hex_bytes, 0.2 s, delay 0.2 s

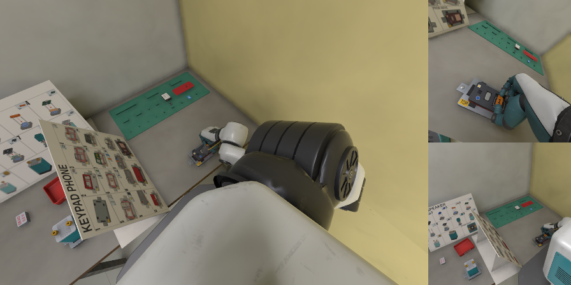R -31 653 352, -11 99 -8, -61 0 79, 10, tips 17 28 106, 18 62 108, 6 44 72, -10 40 64, -21 40 58. Base. Head -50 60. Camera 684, 0 87 50, 100 0 0

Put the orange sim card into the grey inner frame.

8008008007F37FA7FFE68800800800800800800800800800800800800800800800800800800800800
